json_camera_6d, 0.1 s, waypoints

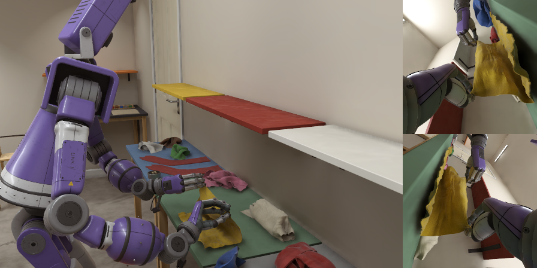R 75 243 1196, 95 -6 32, -29 -60 75, 0, tips 15 41 122, 22 55 125, 4 53 124, -12 50 122. L 0 179 1416, 95 -11 30, -28 20 94, 0, tips 16 -42 122, 21 -57 125, 4 -55 125, -13 -53 122. Base. Camera 605, -2 -98 -22
{"right": {"position": [0.075, 0.243, 1.196], "rotation": [-0.144, 0.798, 0.586, -0.287, -0.600, 0.746], "gripper": 0.000, "thumb": [0.015, 0.041, 0.122], "index": [0.022, 0.055, 0.125], "middle": [0.004, 0.053, 0.124], "ring": [-0.012, 0.050, 0.122]}, "left": {"position": [0.000, 0.179, 1.416], "rotation": [0.166, 0.973, -0.163, -0.275, 0.205, 0.939], "gripper": 0.000, "thumb": [0.016, -0.042, 0.122], "index": [0.021, -0.057, 0.125], "middle": [0.004, -0.055, 0.125], "ring": [-0.013, -0.053, 0.122]}, "base": [0.000, 0.000, 0.000]}

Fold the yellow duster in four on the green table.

{"right": {"position": [0.063, 0.253, 1.191], "rotation": [-0.036, 0.821, 0.569, -0.325, -0.548, 0.771], "gripper": 0.000, "thumb": [0.015, 0.045, 0.121], "index": [0.021, 0.049, 0.123], "middle": [0.004, 0.053, 0.124], "ring": [-0.013, 0.051, 0.122]}, "left": {"position": [-0.020, 0.193, 1.409], "rotation": [0.242, 0.965, -0.102, -0.244, 0.162, 0.956], "gripper": 0.001, "thumb": [0.016, -0.044, 0.121], "index": [0.020, -0.052, 0.123], "middle": [0.004, -0.055, 0.124], "ring": [-0.013, -0.053, 0.122]}, "base": [0.000, 0.000, 0.001]}
